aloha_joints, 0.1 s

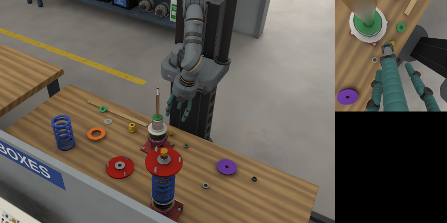R joints -36 7 5 129 -29 65 34, 393 149 181, -5 -22 -98, -26 -94 22, 69. Torso joints 666. Base. Camera 1411 663 1159, -67 -37 -65, -50 87 2
[-0.621, 0.123, 0.089, 2.252, -0.507, 1.128, 0.586, 0.54, 0.666, 0.000, 0.000, 0.000]

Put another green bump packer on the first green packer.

[-0.581, 0.194, 0.072, 2.457, -0.399, 0.853, 0.707, 0.54, 0.665, 0.000, 0.000, 0.000]
